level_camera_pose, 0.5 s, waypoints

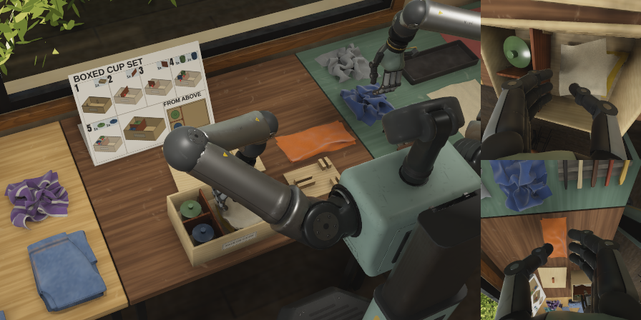R 499 1309 1360, -12 99 -6, 43 0 -90, 24, tips 0 -22 145, 23 20 146, 0 20 146, -23 20 147. L 48 1443 1005, -21 97 -10, 88 23 42, 25, tips 0 22 145, 23 -21 147, 0 -21 147, -23 -21 147. Base. Camera 1554, 4 78 62, 100 -5 0
R625827590488599494543500410024t500500500i500500500m500500500r500500500 L512861501479597490588523542025t500500500i500500500m500500500r500500500 B500500500

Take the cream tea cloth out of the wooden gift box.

R625827590488599494543500410025t500499500m500501500 L510878500479597490588523542026
